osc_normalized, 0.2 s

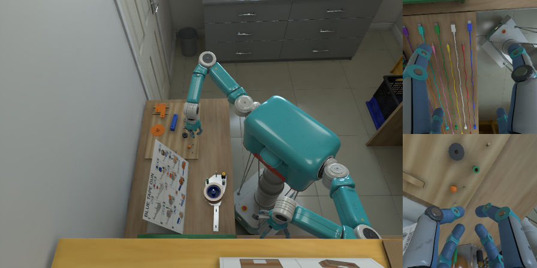R 276 -430 152, 0 1 -100, -52 85 1, 26, tips 0 -19 123, 20 0 123, 0 20 123, -20 0 123. L 390 234 305, 0 0 -100, 0 -100 0, 126, tips 0 73 123, 73 0 123, 0 -73 123, -73 0 123. Camera 773 310 1476, -33 -44 -83, -75 66 -5

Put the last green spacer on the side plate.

[-0.103, -0.217, -0.099, 0.000, 0.001, 0.008, 0.59, 0.000, 0.000, 0.000, 0.000, 0.000, 0.000, 0.000, 0.000, 0.000, 0.000, 0.000, 0.000, -0.003, 0.000, 0.001, 0.000, 0.000, 0.000, -1.00, 0.000, 0.000, 0.000, 0.000, 0.000, 0.000, 0.000, 0.000, 0.000, 0.000, 0.000, 0.000]
